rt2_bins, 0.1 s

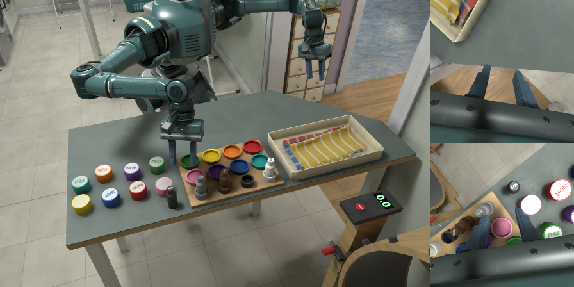R 477 -469 140, 17 -25 -95, -83 -57 1, 44. L 544 159 144, 24 -1 -97, -97 5 -25, 39. Base. Camera 1006 -916 822, -50 55 -67, 75 66 -2

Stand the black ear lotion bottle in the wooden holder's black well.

0 127 119 123 128 129 132 153 128 128 128 128 128 128 165 128 128 128
